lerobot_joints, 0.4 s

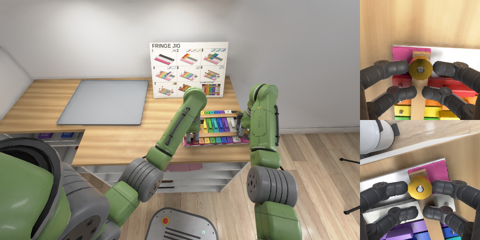R joints -2 2 72 32 131 133 -49, 561 -180 34, 0 0 -100, -100 -4 0, 26, tips 18 -21 131, 18 21 131, -18 11 131, -18 -10 130. L joints -19 -12 73 51 58 -145 -85, 485 57 34, 0 0 -100, 95 32 0, 27, tips 18 22 131, 18 -21 131, -18 -11 130, -18 11 130. Torso joints 638. Base. Camera 105 17 676, 58 14 -81, 24 -97 0
{"right_j1.pos": -2.2, "right_j2.pos": 1.5, "right_j3.pos": 71.7, "right_j4.pos": 32.0, "right_j5.pos": 130.8, "right_j6.pos": 133.0, "right_j7.pos": -49.0, "right_grip.pos": 21, "right_thumb_x.pos": 18.3, "right_thumb_y.pos": -21.1, "right_thumb_z.pos": 130.9, "right_index_x.pos": 18.4, "right_index_y.pos": 21.3, "right_index_z.pos": 131.1, "right_middle_x.pos": -18.4, "right_middle_y.pos": 10.6, "right_middle_z.pos": 130.5, "right_ring_x.pos": -18.4, "right_ring_y.pos": -10.5, "right_ring_z.pos": 130.5, "left_j1.pos": -19.3, "left_j2.pos": -12.1, "left_j3.pos": 72.5, "left_j4.pos": 51.1, "left_j5.pos": 57.6, "left_j6.pos": -145.0, "left_j7.pos": -84.5, "left_grip.pos": 21, "left_thumb_x.pos": 18.4, "left_thumb_y.pos": 22.1, "left_thumb_z.pos": 130.8, "left_index_x.pos": 18.4, "left_index_y.pos": -20.5, "left_index_z.pos": 131.0, "left_middle_x.pos": -18.4, "left_middle_y.pos": -11.2, "left_middle_z.pos": 130.4, "left_ring_x.pos": -18.4, "left_ring_y.pos": 10.6, "left_ring_z.pos": 130.5, "t1.pos": 638.5, "forward.pos": 0.0, "left.pos": 0.0, "turn_left.pos": 0.0}

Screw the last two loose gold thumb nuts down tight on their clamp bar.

{"right_j1.pos": -2.1, "right_j2.pos": 1.9, "right_j3.pos": 70.4, "right_j4.pos": 33.2, "right_j5.pos": 130.6, "right_j6.pos": 133.5, "right_j7.pos": -43.3, "right_grip.pos": 15, "right_thumb_x.pos": 18.3, "right_thumb_y.pos": -14.1, "right_thumb_z.pos": 128.4, "right_index_x.pos": 18.4, "right_index_y.pos": 13.3, "right_index_z.pos": 127.6, "right_middle_x.pos": -18.4, "right_middle_y.pos": 1.9, "right_middle_z.pos": 126.7, "right_ring_x.pos": -18.4, "right_ring_y.pos": -1.8, "right_ring_z.pos": 126.6, "left_j1.pos": -19.5, "left_j2.pos": -12.1, "left_j3.pos": 72.0, "left_j4.pos": 52.0, "left_j5.pos": 58.5, "left_j6.pos": -146.2, "left_j7.pos": -89.5, "left_grip.pos": 19, "left_thumb_x.pos": 18.4, "left_thumb_y.pos": 18.3, "left_thumb_z.pos": 129.8, "left_index_x.pos": 18.4, "left_index_y.pos": -17.0, "left_index_z.pos": 129.5, "left_middle_x.pos": -18.4, "left_middle_y.pos": -3.4, "left_middle_z.pos": 129.0, "left_ring_x.pos": -18.4, "left_ring_y.pos": 2.9, "left_ring_z.pos": 129.1, "t1.pos": 638.5, "forward.pos": 0.0, "left.pos": 0.0, "turn_left.pos": 0.0}
